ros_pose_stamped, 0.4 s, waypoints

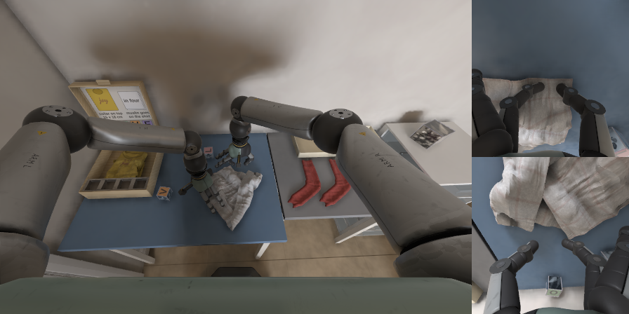R 607 -16 887, 5 -1 -100, 0 100 -1, 38, tips 0 -29 145, 23 102 129, 0 26 147, -23 103 129. L 485 139 837, 0 0 -100, 76 65 0, 18, tips 0 19 144, 23 -102 130, 0 -17 146, -23 -102 129. Base. Head 0 52. Camera 131 1 1547, 61 0 -79, 0 -100 0
right_pose: {position: {x: 0.6070, y: -0.0161, z: 0.8868}, orientation: {x: -0.002, y: 1.000, z: -0.004, w: 0.027}}
right_gripper: {position: 0.0376}
right_thumb: {thumb_x: 0.0000, thumb_y: -0.0289, thumb_z: 0.1450}
right_index: {index_x: 0.0230, index_y: 0.1023, index_z: 0.1292}
right_middle: {middle_x: 0.0000, middle_y: 0.0264, middle_z: 0.1467}
right_ring: {ring_x: -0.0230, ring_y: 0.1027, ring_z: 0.1290}
left_pose: {position: {x: 0.4850, y: 0.1389, z: 0.8374}, orientation: {x: -0.421, y: -0.907, z: -0.002, w: 0.001}}
left_gripper: {position: 0.0184}
left_thumb: {thumb_x: 0.0000, thumb_y: 0.0189, thumb_z: 0.1440}
left_index: {index_x: 0.0230, index_y: -0.1017, index_z: 0.1296}
left_middle: {middle_x: 0.0000, middle_y: -0.0172, middle_z: 0.1456}
left_ring: {ring_x: -0.0230, ring_y: -0.1023, ring_z: 0.1295}
base: {forward: 0.0000, left: 0.0000, turn_left: 0.000}
head: {pan: 0.000, tilt: 0.909}

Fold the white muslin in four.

right_pose: {position: {x: 0.6075, y: -0.0156, z: 0.8864}, orientation: {x: -0.006, y: 1.000, z: -0.003, w: 0.027}}
right_gripper: {position: 0.0384}
right_thumb: {thumb_x: 0.0000, thumb_y: -0.0290, thumb_z: 0.1449}
right_index: {index_x: 0.0230, index_y: 0.1024, index_z: 0.1291}
right_middle: {middle_x: 0.0000, middle_y: 0.0261, middle_z: 0.1467}
right_ring: {ring_x: -0.0230, ring_y: 0.1024, ring_z: 0.1288}
left_pose: {position: {x: 0.4850, y: 0.1389, z: 0.8414}, orientation: {x: -0.421, y: -0.907, z: -0.003, w: 0.001}}
left_gripper: {position: 0.0307}
left_thumb: {thumb_x: 0.0000, thumb_y: 0.0259, thumb_z: 0.1454}
left_index: {index_x: 0.0230, index_y: -0.1027, index_z: 0.1287}
left_middle: {middle_x: 0.0000, middle_y: -0.0220, middle_z: 0.1470}
left_ring: {ring_x: -0.0230, ring_y: -0.1031, ring_z: 0.1288}
base: {forward: -0.0004, left: -0.0001, turn_left: 0.000}
head: {pan: 0.000, tilt: 0.910}
